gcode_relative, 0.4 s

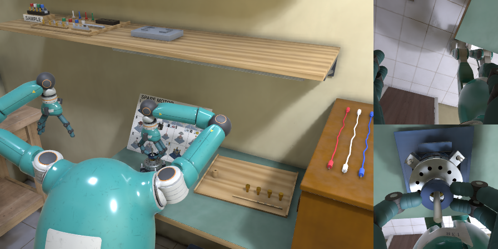R 387 -65 986, 0 -2 -100, -28 -96 2, 32, tips 0 -25 129, 12 24 130, -12 24 131. L 320 341 1095, 0 0 -100, 0 -100 0, 126, tips 0 75 145, 12 -74 147, -12 -74 147. Camera -834 -500 1815, 86 20 -46, 22 -98 0

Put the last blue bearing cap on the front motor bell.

T1 G91 G1 X0.2 Y0.3 Z-6.4 A0.0 B0.0 C0.0 S17.0
